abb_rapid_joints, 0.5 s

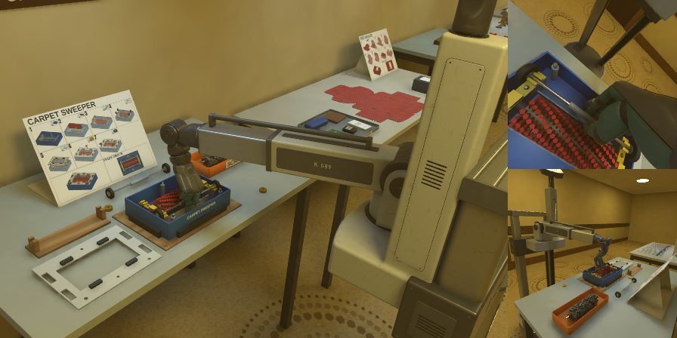R joints -14 85 194 4 -102 -166, 660 151 66, 32 0 -95, -95 -1 -32, 9, tips 15 36 121, 23 60 122, 6 60 123, -8 29 65, -17 31 57. Torso joints 710. Base. Camera -285 1101 912, 52 -71 -48, -78 -62 8
MoveAbsJ [-14.3,84.7,194.1,4.2,-102.3,-165.9], vmax, fine, tool0;
g_MoveTo 9.2;
Set_thumb [15.0,36.1,121.4];
Set_index [22.8,60.1,122.2];
Set_middle [6.4,60.3,122.8];
Set_ring [-7.7,28.9,64.6];
Set_little [-16.9,31.1,56.6];
Set_torso [709.5];
Set_base [0.0,0.0,0.0];

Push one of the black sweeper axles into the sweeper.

g_MoveTo 14.7;
Set_thumb [15.0,31.7,120.9];
Set_index [22.8,61.1,122.2];
Set_middle [6.4,61.3,122.8];
Set_ring [-7.9,28.6,63.5];
Set_little [-16.1,30.7,58.0];
Set_base [0.0,-0.2,0.0];
